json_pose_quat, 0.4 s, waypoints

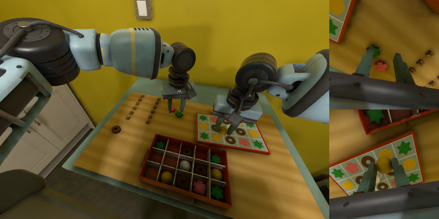R 509 -107 82, 1 0 -100, 8 100 0, 31. L 571 71 75, -1 0 -100, -38 92 0, 39. Base. Head 15 44. Camera 219 22 410, 70 19 -69, 27 -96 0
{"right": {"position": [0.509, -0.107, 0.082], "rotation": [0.003, 0.042, 0.999, -0.001], "gripper": 0.031}, "left": {"position": [0.571, 0.071, 0.075], "rotation": [0.004, 0.195, -0.981, 0.001], "gripper": 0.039}, "base": [0.000, 0.000, 0.000], "head": [0.270, 0.762]}

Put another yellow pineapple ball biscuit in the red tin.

{"right": {"position": [0.439, -0.060, 0.080], "rotation": [0.000, 0.010, 1.000, 0.000], "gripper": 0.030}, "left": {"position": [0.625, 0.097, 0.066], "rotation": [0.005, 0.203, -0.979, 0.001]}}
